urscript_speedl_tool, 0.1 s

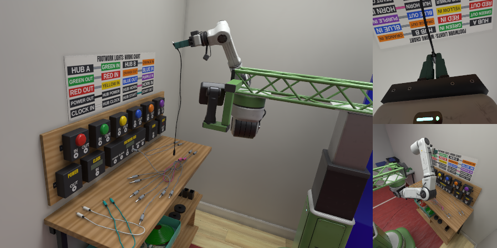R -40 41 1289, -93 30 21, -22 0 -98, 11. Base. Camera 753, 3 33 94, 100 -9 0

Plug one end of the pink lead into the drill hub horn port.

speedl(in_tool([0.042, 0.117, -0.015, -0.20, 0.18, -0.07]), a=5)
rq_move(255)
set_base([0.000, 0.000, 0.00])
